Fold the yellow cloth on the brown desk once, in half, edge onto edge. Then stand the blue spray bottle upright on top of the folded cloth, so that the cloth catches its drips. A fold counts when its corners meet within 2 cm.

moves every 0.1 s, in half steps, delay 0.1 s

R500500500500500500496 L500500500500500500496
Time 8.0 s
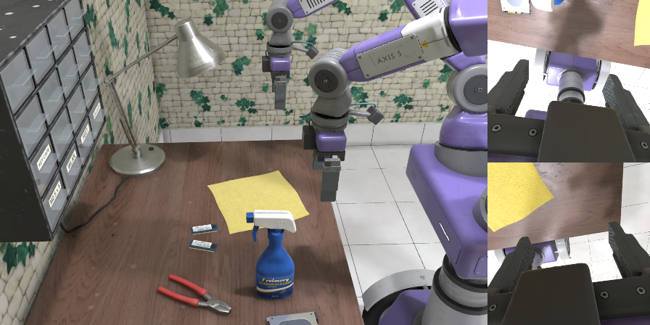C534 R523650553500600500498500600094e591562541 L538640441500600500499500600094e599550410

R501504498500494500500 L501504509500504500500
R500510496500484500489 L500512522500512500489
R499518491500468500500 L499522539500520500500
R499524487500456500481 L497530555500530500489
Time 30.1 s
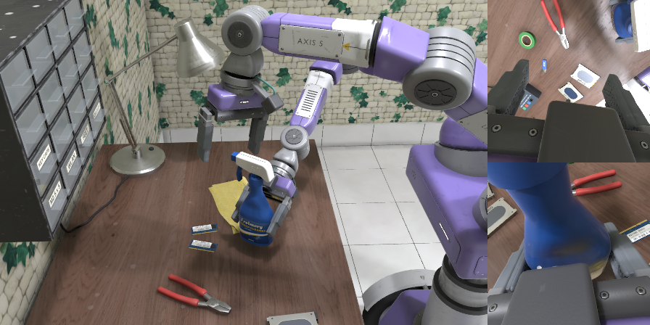C534 R502682458450550429418501557084e568614553 L492619438484599495587517546094e573570418

R474500578500538500500
R475500576501536503500
R477500577500536500500e519502523
R478500580500536500500
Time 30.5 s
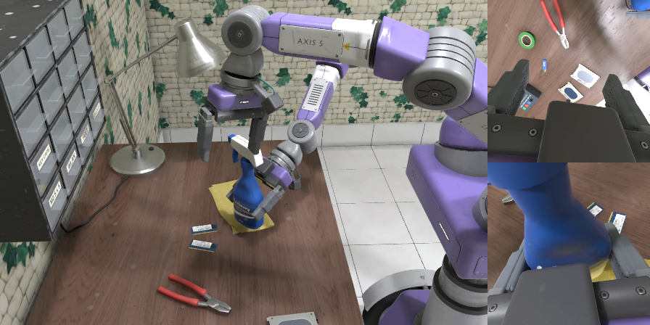C534 R496682476432550446438500578084e573613559 L492619438484599495587517546094e573570418

R478498580500536500500
R478500578500536500500
R480508574500536500500
R481516566500532500500e504518506
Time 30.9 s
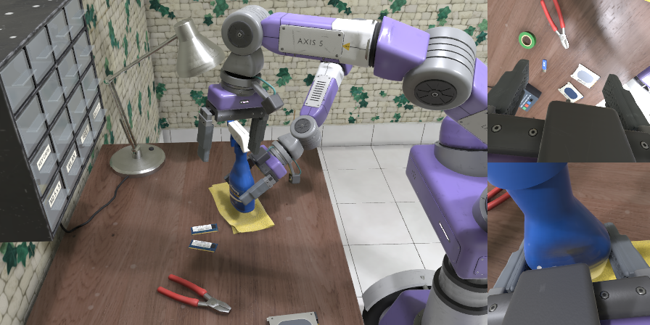C534 R492682493420550466461501592084e576613564 L492619438484599495587517546094e573570418

R489530543500520500500e502534505
R496540520502508501500 Le499502493
R500534504
R501520498
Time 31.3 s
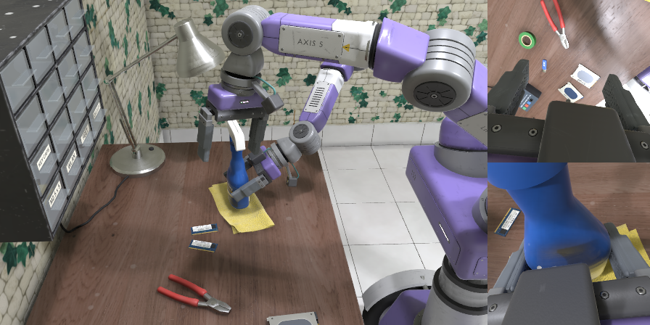C534 R489690503416550480477500597084e577620565 L492619438484599495587517546094e573571418

hold
R502502501
hold
hold
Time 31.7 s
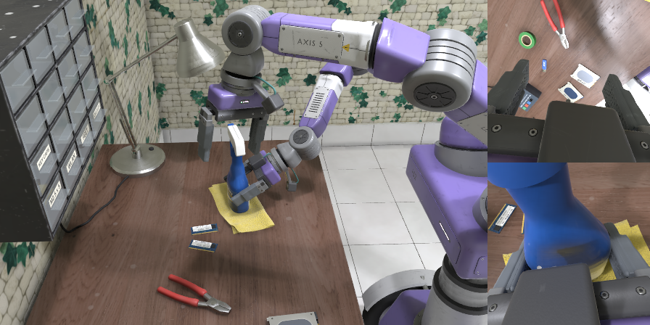C534 R489691503416550480477500597084e577621565 L492619438484598495587517546094e573571418

R500498500
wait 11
R500500500500500500510
hold
hold
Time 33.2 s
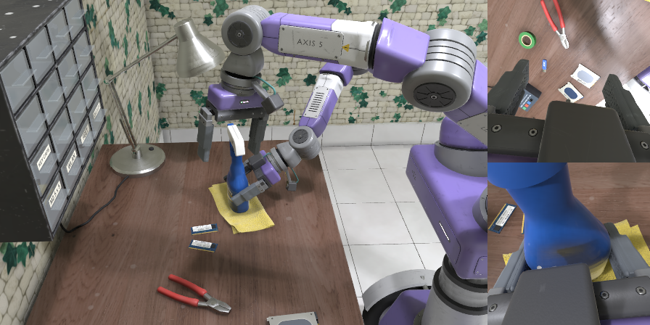C534 R489691503416550480477500597084e577621564 L492619438484598495587517546094e573571418

hold
R502500501
R516498504
R534492508
